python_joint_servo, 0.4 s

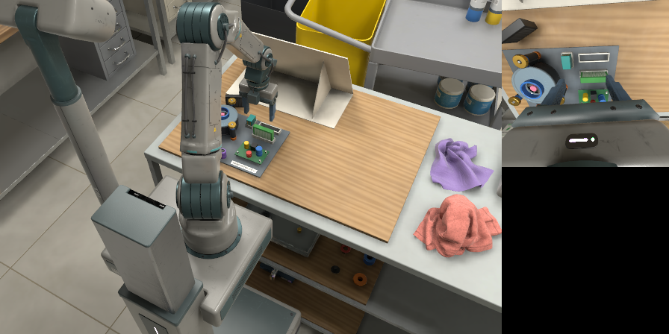R joints -27 29 -19 114 14 38 -4, 509 93 116, 1 0 -100, 5 -100 0, 78. Torso joints 524. Base. Camera -467 -446 1180, 55 33 -77, 48 -88 -3
arm.servo_j([-0.470, 0.510, -0.327, 1.992, 0.250, 0.669, -0.067])
arm.gripper.move(0.078)
torso.move(0.524)
base.move(0.000, 0.000, 0.000)

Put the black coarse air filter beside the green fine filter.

arm.servo_j([-0.543, 0.635, -0.288, 1.725, 0.232, 0.816, -0.107])
arm.gripper.move(0.086)
